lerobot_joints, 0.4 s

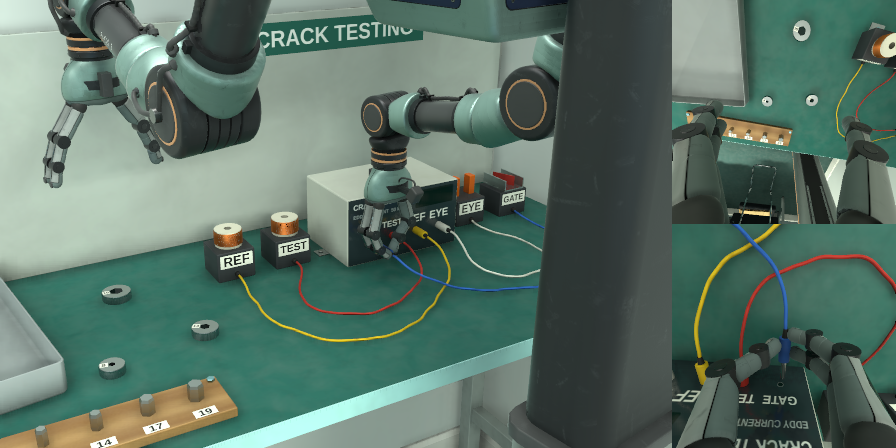R joints 13 -1 67 -1 -82 -88, 478 -231 59, -2 0 -100, 3 100 0, 6, tips 0 -11 143, 12 12 145, -12 12 145. L joints 31 -3 81 -3 -112 91, 568 215 279, 0 0 -100, 0 -100 0, 126, tips 0 75 145, 12 -74 147, -12 -74 147. Torso joints 930. Base. Camera -446 597 616, 73 -56 -38, -61 -79 0
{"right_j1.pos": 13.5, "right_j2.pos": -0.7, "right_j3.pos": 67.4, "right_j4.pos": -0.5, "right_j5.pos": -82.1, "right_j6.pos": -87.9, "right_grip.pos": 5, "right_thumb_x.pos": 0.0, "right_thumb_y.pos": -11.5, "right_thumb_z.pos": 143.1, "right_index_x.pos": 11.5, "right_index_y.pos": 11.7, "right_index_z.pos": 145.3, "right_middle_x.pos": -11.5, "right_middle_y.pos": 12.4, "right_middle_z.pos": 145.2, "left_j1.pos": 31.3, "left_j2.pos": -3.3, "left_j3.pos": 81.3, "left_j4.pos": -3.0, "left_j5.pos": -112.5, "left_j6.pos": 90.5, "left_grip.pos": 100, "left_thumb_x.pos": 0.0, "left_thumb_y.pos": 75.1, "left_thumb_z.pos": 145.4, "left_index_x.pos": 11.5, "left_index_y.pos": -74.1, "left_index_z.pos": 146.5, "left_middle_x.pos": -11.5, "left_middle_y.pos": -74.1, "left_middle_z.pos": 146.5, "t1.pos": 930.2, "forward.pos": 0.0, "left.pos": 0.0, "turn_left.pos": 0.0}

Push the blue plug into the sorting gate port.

{"right_j1.pos": 14.8, "right_j2.pos": -0.6, "right_j3.pos": 64.7, "right_j4.pos": -0.4, "right_j5.pos": -80.7, "right_j6.pos": -88.3, "right_grip.pos": 0, "right_thumb_x.pos": 0.0, "right_thumb_y.pos": -1.4, "right_thumb_z.pos": 139.1, "right_index_x.pos": 11.5, "right_index_y.pos": 2.6, "right_index_z.pos": 142.2, "right_middle_x.pos": -11.5, "right_middle_y.pos": 3.4, "right_middle_z.pos": 142.3, "left_j1.pos": 31.3, "left_j2.pos": -3.3, "left_j3.pos": 81.2, "left_j4.pos": -3.0, "left_j5.pos": -112.5, "left_j6.pos": 90.5, "left_grip.pos": 100, "left_thumb_x.pos": 0.0, "left_thumb_y.pos": 75.2, "left_thumb_z.pos": 145.4, "left_index_x.pos": 11.5, "left_index_y.pos": -74.1, "left_index_z.pos": 146.5, "left_middle_x.pos": -11.5, "left_middle_y.pos": -74.1, "left_middle_z.pos": 146.5, "t1.pos": 930.2, "forward.pos": 0.0, "left.pos": 0.0, "turn_left.pos": 0.0}
